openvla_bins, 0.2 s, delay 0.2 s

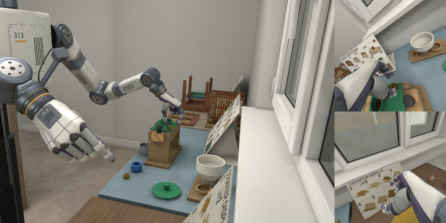R -130 76 545, 58 61 54, 49 26 -83, 40, tips 15 9 124, 15 85 125, 6 44 74, -10 40 66, -22 39 59. L 22 47 1212, -5 96 27, -100 -4 -3, 34, tips 15 -22 125, 23 -71 125, 6 -71 125, -10 -40 66, -21 -39 59. Base. Camera 585, 5 -96 -28

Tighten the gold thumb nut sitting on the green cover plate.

128 128 128 128 128 128 105 128 128 128 128 128 128 128 128 128 128 128 128 128 128 128 127 136 132 129 114 124 92 128 128 128 128 128 128 128 128 128 128 128 128 128 128 128 128 128 128
